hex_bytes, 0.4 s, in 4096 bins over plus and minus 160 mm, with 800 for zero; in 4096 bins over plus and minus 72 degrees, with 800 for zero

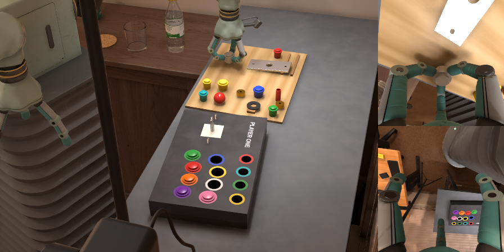R -364 747 944, 0 100 0, 67 0 74, 142, tips 0 -82 147, 71 41 147, -71 41 147. L 84 990 1607, 0 100 0, 65 0 -76, 24, tips 0 22 131, 16 -9 130, -18 -10 131. Base. Camera 1022, -3 61 79, 100 5 0

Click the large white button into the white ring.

8008008008008008000008008008008008008008008008004C9B02661800800800EEE8007EB8017E980E7FA8158037F9800800800
